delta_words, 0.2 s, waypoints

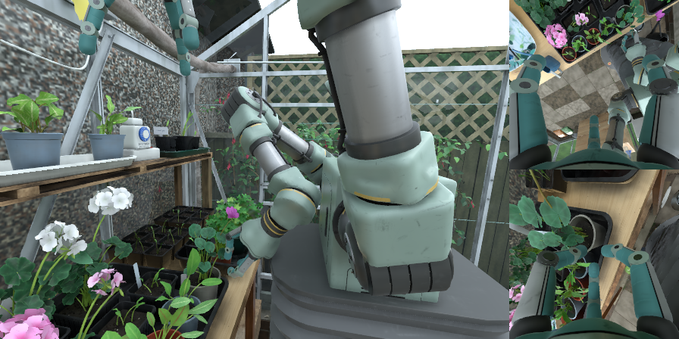R -42 313 526, -55 76 33, 65 64 -40, 26, tips 0 -21 147, 18 10 146, -18 10 146. L -139 -108 348, 0 100 1, 19 -1 98, 142, tips 0 82 147, 71 -41 147, -71 -41 147. Camera 1315, 0 16 99, 100 -2 0

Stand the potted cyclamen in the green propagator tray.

R left 1 down 1 open 1t500500500i500500500m500500500 L right 1 away 1 tipaway 0
